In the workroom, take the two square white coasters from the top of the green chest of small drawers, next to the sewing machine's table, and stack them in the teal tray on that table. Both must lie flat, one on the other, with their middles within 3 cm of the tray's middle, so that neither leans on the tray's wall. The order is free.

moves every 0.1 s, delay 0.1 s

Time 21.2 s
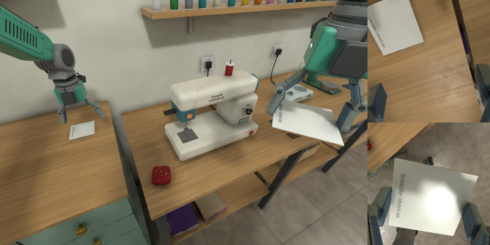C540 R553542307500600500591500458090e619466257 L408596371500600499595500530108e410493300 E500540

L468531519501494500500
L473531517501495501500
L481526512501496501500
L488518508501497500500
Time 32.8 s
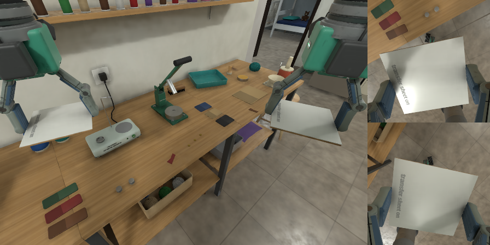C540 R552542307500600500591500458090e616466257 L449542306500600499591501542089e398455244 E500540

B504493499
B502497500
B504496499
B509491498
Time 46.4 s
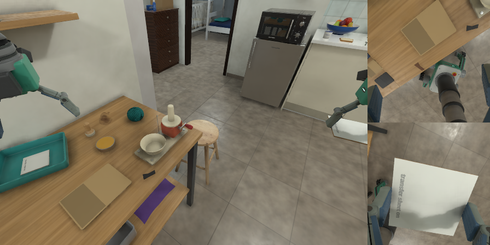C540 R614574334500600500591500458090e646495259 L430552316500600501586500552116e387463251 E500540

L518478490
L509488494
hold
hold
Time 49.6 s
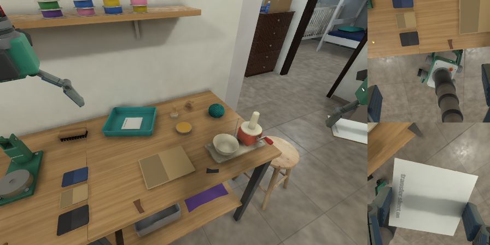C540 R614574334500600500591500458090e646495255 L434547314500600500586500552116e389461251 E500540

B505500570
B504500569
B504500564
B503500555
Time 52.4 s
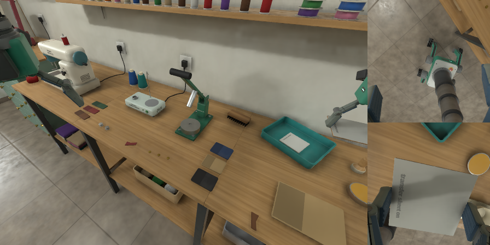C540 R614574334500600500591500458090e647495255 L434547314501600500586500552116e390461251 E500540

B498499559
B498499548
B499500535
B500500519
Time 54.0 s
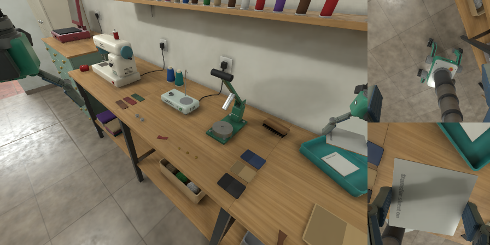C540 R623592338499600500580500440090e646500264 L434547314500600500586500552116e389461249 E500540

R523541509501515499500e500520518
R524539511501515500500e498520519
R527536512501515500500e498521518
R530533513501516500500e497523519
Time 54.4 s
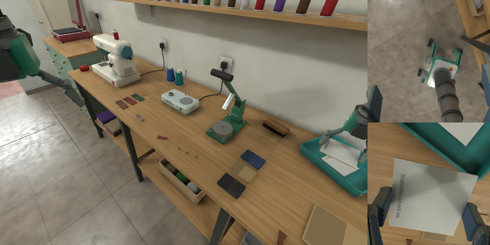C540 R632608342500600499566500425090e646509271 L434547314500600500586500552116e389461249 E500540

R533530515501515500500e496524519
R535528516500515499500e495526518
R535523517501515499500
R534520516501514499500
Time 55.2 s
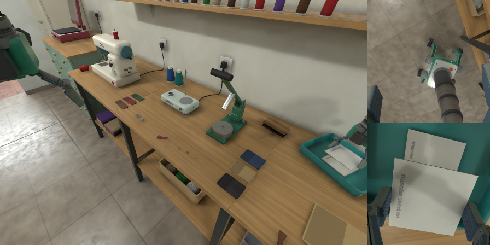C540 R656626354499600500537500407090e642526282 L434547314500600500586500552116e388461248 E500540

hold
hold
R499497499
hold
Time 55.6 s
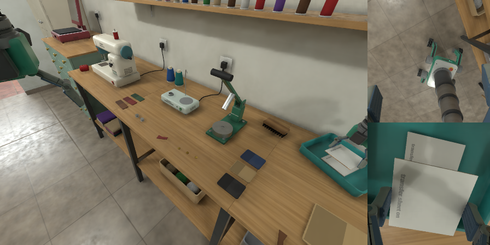C540 R656626354500600500537500407090e642526282 L434547314500600500586500552116e389461248 E500540

R499497500
hold
R499497499
hold
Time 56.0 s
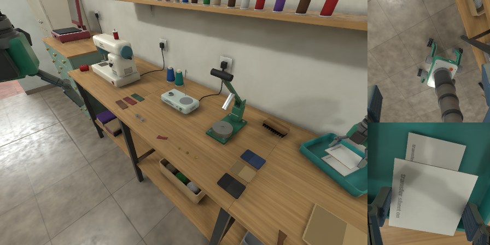C540 R656626354500600500537500407090e642526283 L434547314500600500586500552116e389461248 E500540

hold
hold
R505504501
R511512503
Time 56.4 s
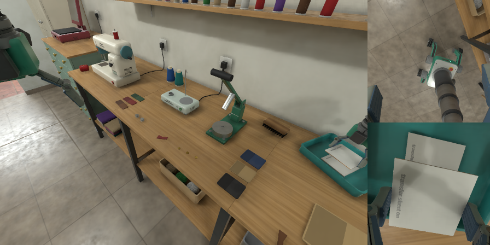C540 R658627355500600500537500407090e642527283 L434547314500600500586500552116e389461249 E500540

R514520504500500499500
R514522505
R509522503
R504520500
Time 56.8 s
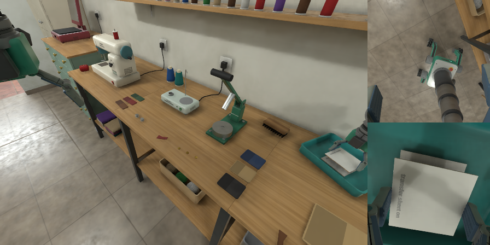C540 R663638356500600499537499407090e639537287 L434547314500600500586500552116e389461248 E500540

R500514499
R499507499
R499502499
R499499498500500500515
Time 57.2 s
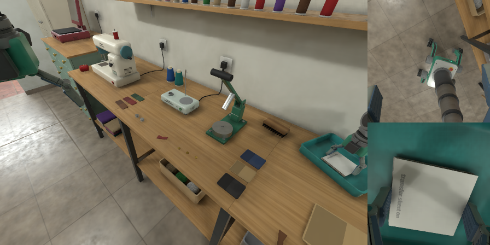C540 R663641357500600500537500407090e637541289 L434547314500600500586500552116e389461248 E500540

hold
hold
R499498499
hold
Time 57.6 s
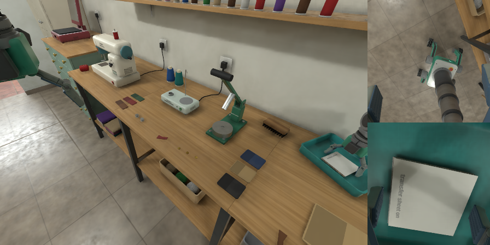C540 R663642356500600500537500407105e637542289 L434547314500600500586500552116e389461248 E500540

hold
hold
R499488499
R499477498
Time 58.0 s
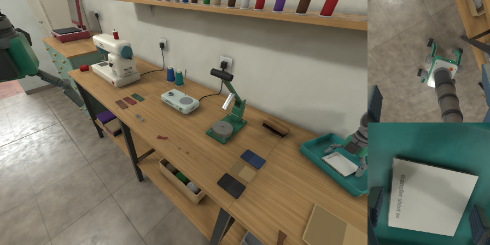C540 R663640356500600500537500407105e638540288 L434547314500600500586500552116e388461248 E500540

R497463498e508478491
R493455496500500500511
R483454492
R472460486
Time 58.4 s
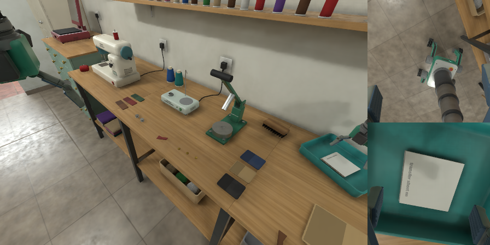C540 R660624355500600500537500407105e642528283 L434547314500600500586500552116e388461249 E500540

R463466482
R458472480
R457475480e502475485
R460477481
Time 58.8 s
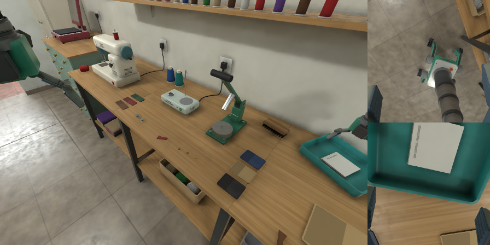C540 R642611347501600501537501407116e645512275 L434547314500600500586500552116e389460249 E500540

R468482484
R477487489
R487493494
hold
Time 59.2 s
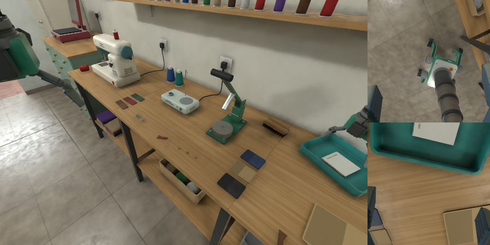C540 R634606343501600500537500407116e644506272 L434547314500600500586500552116e389461249 E500540

hold
hold
hold
hold
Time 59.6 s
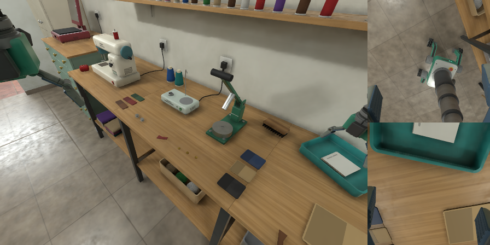C540 R634606343500600500537500407116e644506272 L434547314500600500586500552116e389461249 E500540

hold
hold
hold
hold
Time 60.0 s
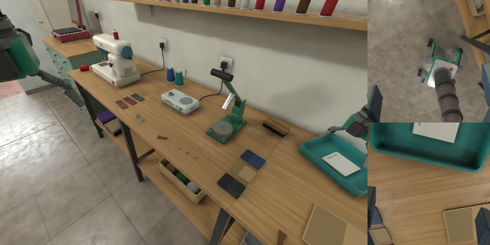C540 R634606343500600500537500407116e644506272 L434547314500600500586500552116e389461249 E500540

hold
hold
hold
hold
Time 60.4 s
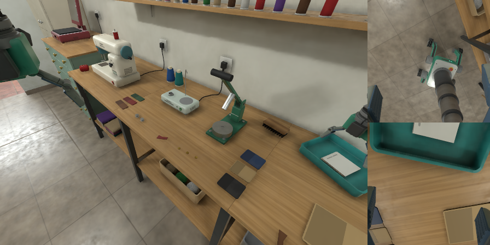C540 R634607343500600500537500407116e644506272 L434547314500600500586500552116e389461249 E500540

hold
hold
hold
hold
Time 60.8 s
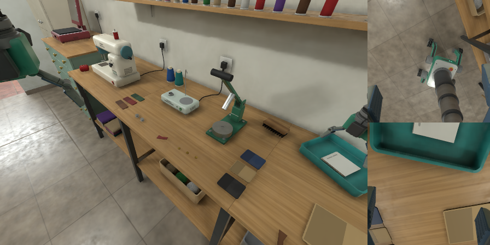C540 R634606343500600500537500407116e644506272 L434547314500600500586500552116e389461249 E500540

done
